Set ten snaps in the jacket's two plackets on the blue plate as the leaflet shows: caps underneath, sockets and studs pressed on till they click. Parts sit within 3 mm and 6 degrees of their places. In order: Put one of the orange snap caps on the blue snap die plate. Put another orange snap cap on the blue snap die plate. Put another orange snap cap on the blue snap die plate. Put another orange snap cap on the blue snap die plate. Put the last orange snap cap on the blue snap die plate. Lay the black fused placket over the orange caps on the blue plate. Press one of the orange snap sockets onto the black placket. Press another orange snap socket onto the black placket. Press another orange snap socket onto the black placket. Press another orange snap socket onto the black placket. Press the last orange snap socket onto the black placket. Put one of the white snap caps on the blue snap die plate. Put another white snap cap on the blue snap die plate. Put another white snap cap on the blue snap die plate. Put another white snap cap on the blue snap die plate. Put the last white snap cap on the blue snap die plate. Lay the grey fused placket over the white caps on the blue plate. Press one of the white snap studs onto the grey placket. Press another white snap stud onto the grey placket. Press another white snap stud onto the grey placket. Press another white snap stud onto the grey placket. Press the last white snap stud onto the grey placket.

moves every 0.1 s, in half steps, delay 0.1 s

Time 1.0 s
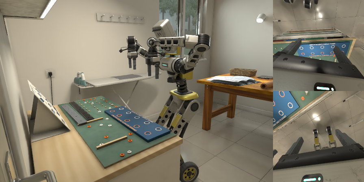C514 R493539588500600500470500595110e497497658 L527547521500600500530500405110e596496500

hold
B500500503
B500500511
B500500522
B500500534
L502500498 B500500544
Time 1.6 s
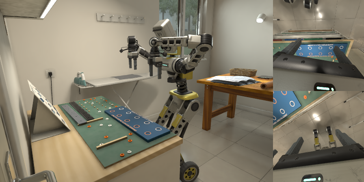C514 R494539583500600500466500594110e496497656 L532547519500600500535500406110e600496500

R502500498 B500500553
B500500561
R500500498 B500500568
L502500500 B500500573
B500500577
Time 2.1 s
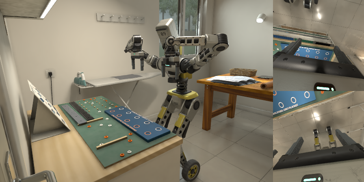C514 R504539563500600500446500584110e491497635 L556547509500600500554500416110e625496505

R502500500 B500500579
B500500579
B500500578
B500500576
B500500571
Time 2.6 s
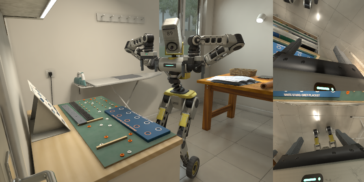C514 R525539541500600500424500565110e490497606 L590547504500600500577500436110e656496521

B500500565
B500500558
R498500500 B500500550
L498500500 B500500540
B500500529
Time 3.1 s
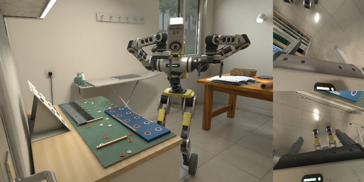C514 R544539529500600500411500546110e496497584 L615547507500600500589500454110e678496539

B500500518
R498500502
L498500500 B507500495
B519500481
B533499468
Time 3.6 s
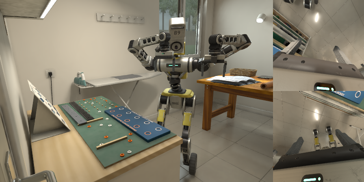C514 R546539527500600500410500543110e497497578 L618547507500600500590500457110e681496544

L497502494 B545498458
R496502498 B554498450
L496500498 B560497444
B562497441
R498500502 B561497441
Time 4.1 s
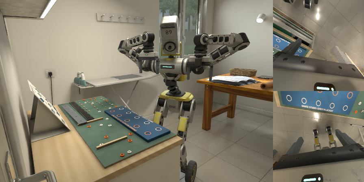C514 R516539512500600500419500559110e480497572 L583547479500600500581500442110e655496508

L500500502 B557497445
B550497453
B540498462
B528499473
R504498500 L504498502 B514500486
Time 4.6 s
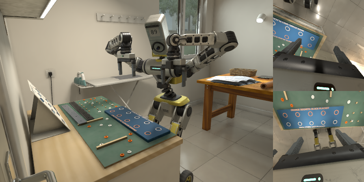C514 R484539503500600500431500572110e458497569 L544547459500600500570500428110e618496472

L506498503
hold
hold
hold
hold
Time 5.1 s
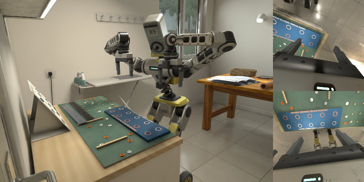C514 R482539503500600500432500573110e456497569 L542547458500600500569500427110e613496469

hold
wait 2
L503500494500498502500
L505498488501496506500
L506498480501492508500e518510502
L508500473501488510500e522512504
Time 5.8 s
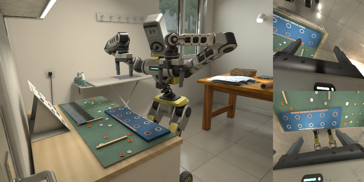C514 R482539503500600500432500573110e455497569 L543547456497600501570503429110e615497468

L511500465503486514500e530520505
L516500457504484518500e536528505
L518504451504484520500e538536503
L519508447504482524500e540546501
L519514443506480527500e538550501
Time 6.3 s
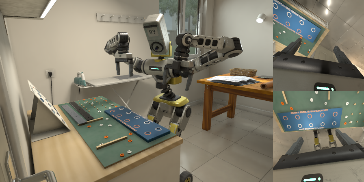C514 R482539503500600500432500573110e455497569 L547547445481598502578516439110e623504469

L519520441508480527500e536556501
L517530441510480527500e528564496
L509538441510482529500e526572496
L501548444510484529500e513578489
L488556449510486527500e503580486
